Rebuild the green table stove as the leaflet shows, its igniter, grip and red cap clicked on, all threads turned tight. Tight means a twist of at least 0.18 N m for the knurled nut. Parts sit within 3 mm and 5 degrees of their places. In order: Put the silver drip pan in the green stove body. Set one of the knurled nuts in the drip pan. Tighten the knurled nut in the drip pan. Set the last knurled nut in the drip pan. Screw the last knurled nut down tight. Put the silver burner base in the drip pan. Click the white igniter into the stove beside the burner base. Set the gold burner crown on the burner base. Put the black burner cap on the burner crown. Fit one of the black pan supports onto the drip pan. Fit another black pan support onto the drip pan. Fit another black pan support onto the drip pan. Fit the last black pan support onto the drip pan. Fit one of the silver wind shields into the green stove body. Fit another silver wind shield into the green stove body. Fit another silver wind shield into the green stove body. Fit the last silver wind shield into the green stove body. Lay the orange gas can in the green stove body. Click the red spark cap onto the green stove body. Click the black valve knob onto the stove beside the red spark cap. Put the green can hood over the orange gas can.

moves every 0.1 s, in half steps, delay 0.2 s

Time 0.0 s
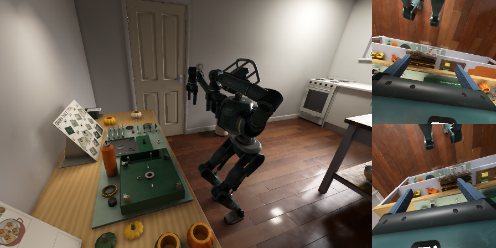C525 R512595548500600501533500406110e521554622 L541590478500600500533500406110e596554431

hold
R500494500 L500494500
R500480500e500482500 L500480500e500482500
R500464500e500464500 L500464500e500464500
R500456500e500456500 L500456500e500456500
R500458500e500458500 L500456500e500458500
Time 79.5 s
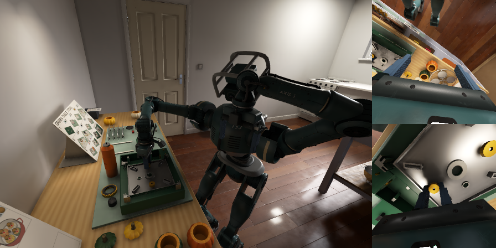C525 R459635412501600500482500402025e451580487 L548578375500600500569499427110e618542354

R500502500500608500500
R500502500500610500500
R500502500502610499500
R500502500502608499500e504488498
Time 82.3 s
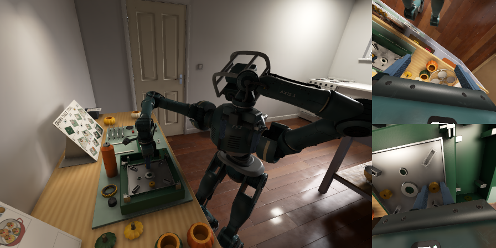C525 R459635412501600500449500586031e452573487 L548578375500600500569499427110e618542354

R500502500500392500500
R500500500500392500500
R498500501498390501500
R500500500498392501500e498506501
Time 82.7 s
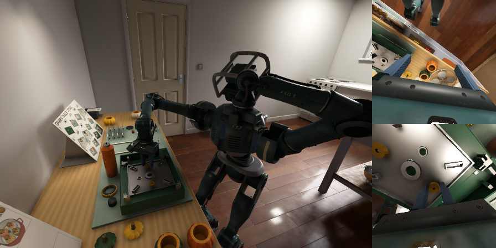C525 R459635412501600501402501521031e452576487 L548578374500600500569499427110e618542354

R500500500500392500500
R500500500500390500500
R500502500500392500500
R500500500500392500500e499506498
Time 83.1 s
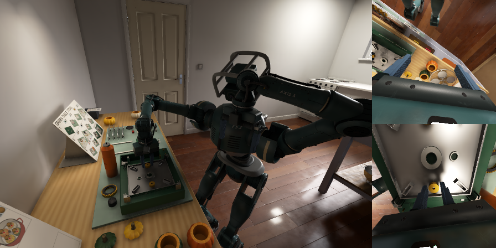C525 R459635412501600500419500442031e451578487 L548578374500600500569499427110e618542354

R500500500500392500500
R500500500500392500500
R500500500500392500500
R500500500500390500500e499504498
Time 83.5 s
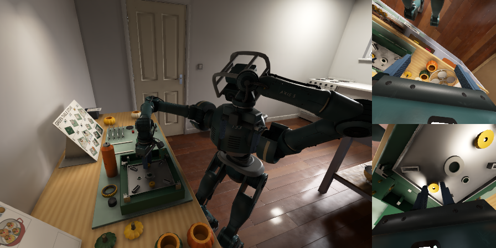C525 R459635412501600500478500402031e451580487 L548578374500600500569499427110e618542354

R500502500500392500500
R500500500500392500500
R500504500500392500500
R500506500500398500469e499504498
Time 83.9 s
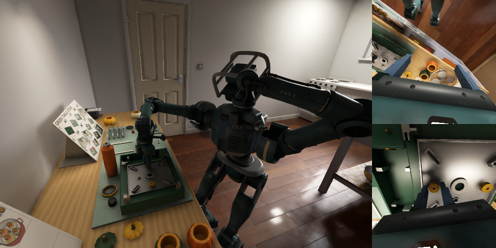C525 R459635412501600500565500424031e450582487 L548578374500600500569499427110e618542354

R500504500500438500500
R500500500500480500500
hold
R500500500500500500500
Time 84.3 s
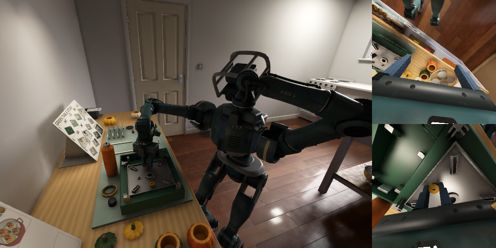C525 R459636412501600500596499473024e450583487 L548578374500600500569499427110e618542354

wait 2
R498500501500546500500
R498500501500592500500
R498500501500608500500
R500500500500610500500e503486501
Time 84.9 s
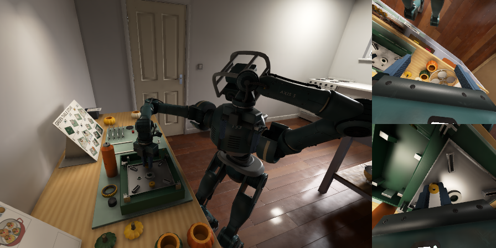C525 R459636412501600500588499452023e450583487 L548578374500600500569500427110e618542354

R500500500500608500500
R500500500500608500500
R500500500502608499500
R500500500502608499500
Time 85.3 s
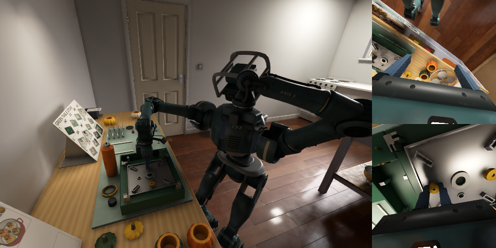C525 R459636412501600500523500403023e450581487 L548578374500600500569499427110e618542354

R500500500500608500500e503488501
R500500500500608500500
R500500500502608499500
R500500500502610499500
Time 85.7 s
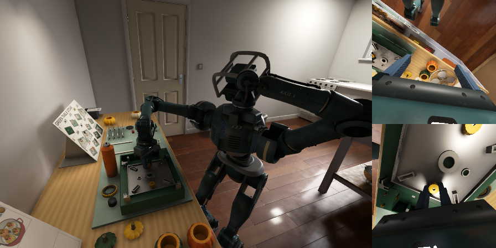C525 R459636412501600500444500417023e451580487 L548578374500600500569499427110e618542354

R500500500500610500500e503488497
R500500500500608500500
R500500500500608500500
R500500500500608500500e504488498
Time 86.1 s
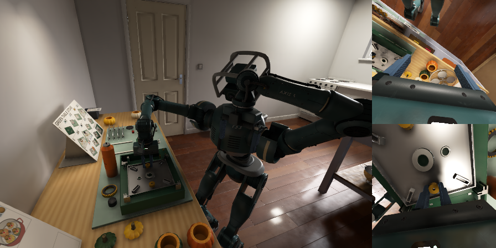C525 R459636412500600500401500486023e451578487 L548578374500600500569499427110e618542354

R500500500500608500500
R500500500500610500500
R500500500499610498500e504486498
R498500501499608498500
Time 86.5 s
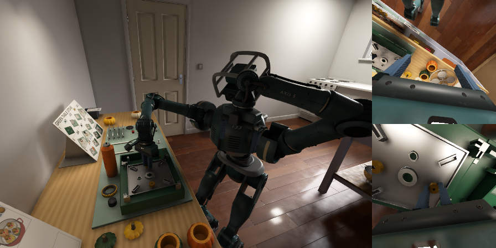C525 R459636412500600500422500563023e452576487 L548578374500600500569500427110e618542354

R498500501500608500500
R498500501500608500500
R500500500499608498500
R498500501499610498500e506482499
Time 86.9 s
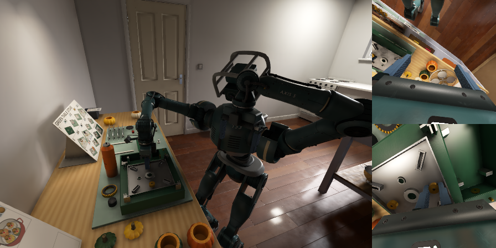C525 R459636412500600500494500600023e452573487 L548578374500600500569499427110e618542354

R498500501500610500500
R498500501500600500510
R498500501500562500507
hold
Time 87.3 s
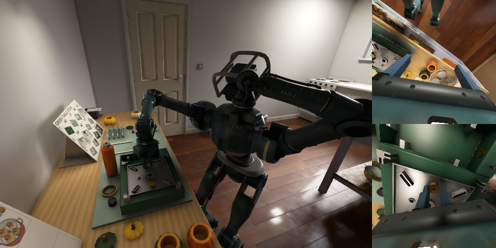C525 R459636412500600500569500572023e453570487 L548578374500600500569500427110e618542354

hold
R502500499500492500500
R502496499500454500500
R500494500500412500500
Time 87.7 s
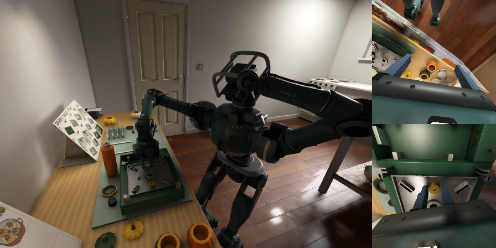C525 R459636412500600500581500559030e454569487 L548578374500600500569499427110e618542354

R498494501500394500500
R498498501500392500500e497508499
R500500500500392500500
R502500499500392500500
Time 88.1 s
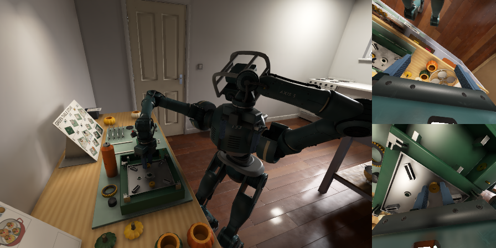C525 R459635412501600500529500596030e453571487 L548578374500600500569499427110e618542354

R500500500500392500500
R500502500500392500500
R500500500498392501500e498508501
R500500500498392501500
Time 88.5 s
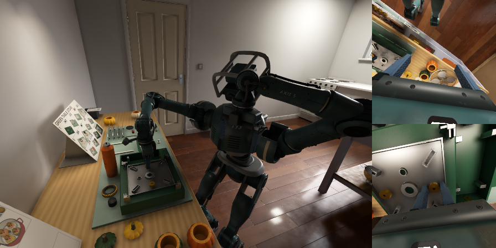C525 R459635412501600500449500586030e452574487 L548578374500600500569499427110e618542354

R500500500500392500500
R500500500500392500500
R500500500500390500500e498506501
R500500500500390500500
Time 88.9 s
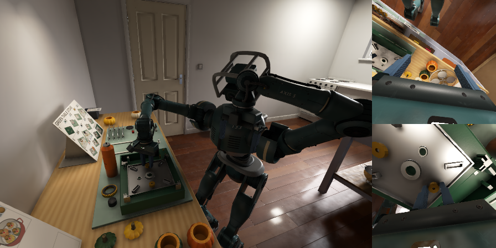C525 R459635412501600500402501520030e451576487 L548578374500600500569499427110e618542354

R500500500500392500500
R500502500500392500500
R500500500498392501500
R500500500498392501500e499504503
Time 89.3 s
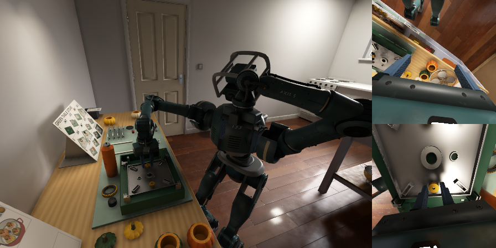C525 R459635412501600501419501441030e451578487 L548578374500600500569499427110e618542354

R501500502500392500500
R500500500500392500500
R500502500500390500500
R500500500500390500500e499504498
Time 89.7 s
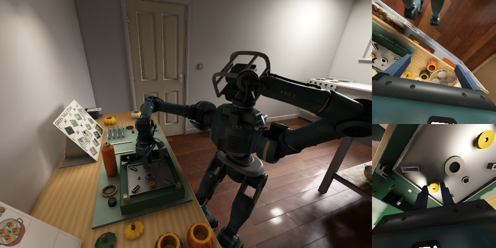C525 R459635412501600500488500401030e450580487 L548578374500600500569499427110e618542354

R500500500500392500500
R500500500500392500500
R500504500500392500500
R500506500500398500470
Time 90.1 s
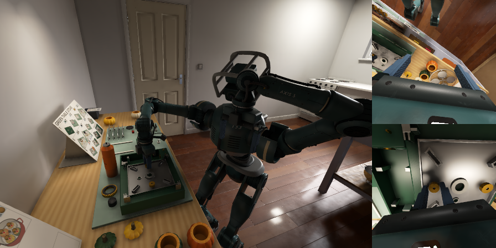C525 R459635412501600500566499425030e450582487 L548578374500600500569499427110e618542354

R500504500500436500500
hold
hold
hold
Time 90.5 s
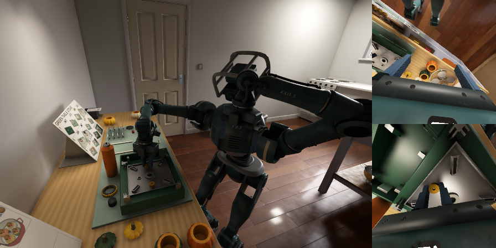C525 R459636412501600500597499474025e450585487 L548578374500600500569500427110e618542354

hold
R500500500500544500500e502490499
R500500500500586500500
R498500501500600500500
R498500501500602500500
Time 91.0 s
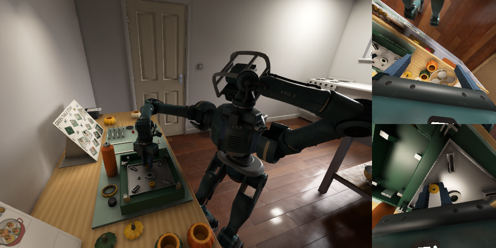C525 R459636412501600500588499453025e450584487 L548578374500600500569499427110e618542354

R498500501502602499500e502488499
R500500500502602499500
R500500500500602500500
R498500501501602502500
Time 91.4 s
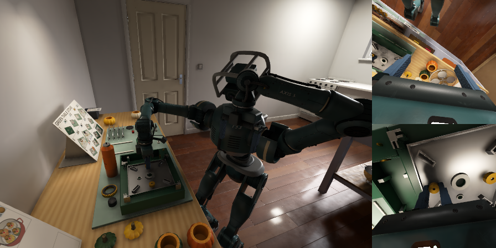C525 R459636412501600500530500405025e450582487 L548578374500600500569499427110e618542354

R498500501502604499500
R498500501502602499500e503488501
R500500500500602500500
R500500500501602502500
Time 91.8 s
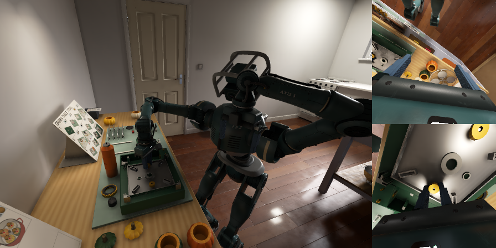C525 R459636412501600500454500411025e450581487 L548578374500600500569499427110e618542354

R500500500502602499500
R498500501502602499500e503488497
R498500501500602500500
R498500501500598500500
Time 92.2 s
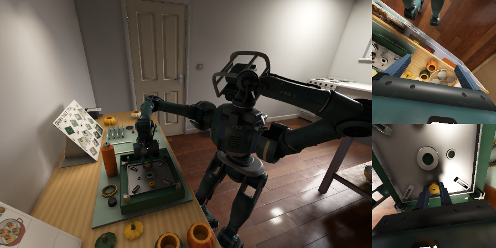C525 R459636412501600500405501469025e451579487 L548578374500600500569499427110e618542354

R500500500500572500500
R500500500500546500500
R500500500500534500500
R498500501500532500500
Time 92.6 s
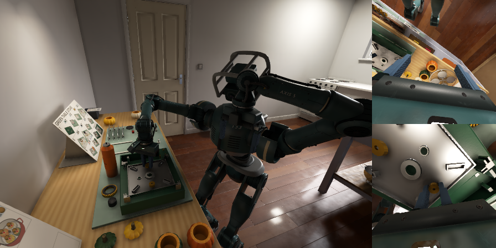C525 R459636412501600500404501527025e451577487 L548578374500600500569499427110e618542354

R498500501500532500500e503490501
R498500501500532500500
R500500500500532500500
R500500500500530500500
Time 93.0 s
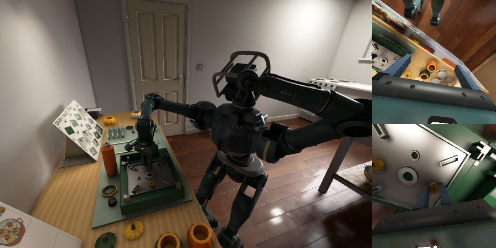C525 R459636412501600500414501551025e451576487 L548578374500600500569499427110e618542354

R500500500500530500500
R498500501500532500500
R498500501500532500500
R498500501500532500500
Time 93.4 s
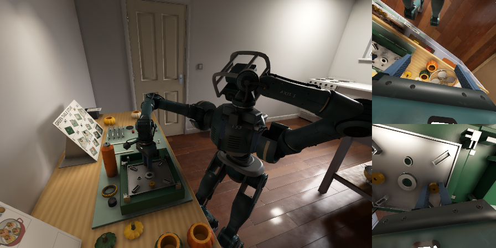C525 R459636412500600500429500570025e452575487 L548578374500600500569500427110e618542354

R500500500502532499500
R500500500502530499500
R498500501500530500500
R498500501500532500500
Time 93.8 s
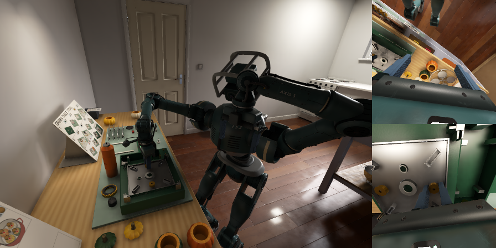C525 R459636412501600500450500587025e452575487 L548578374500600500569499427110e618542354

R498500501500534500500
R500500500500534500500
R500500500500532500500e504490498
R500500500500530500500
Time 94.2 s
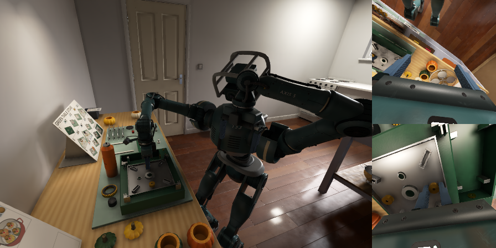C525 R459636412501600500473500596025e452575487 L548578374500600500569499427110e618542354

R498500501500524500500
R498500501500516500500
R500500500500514500500
R500500500500512500500
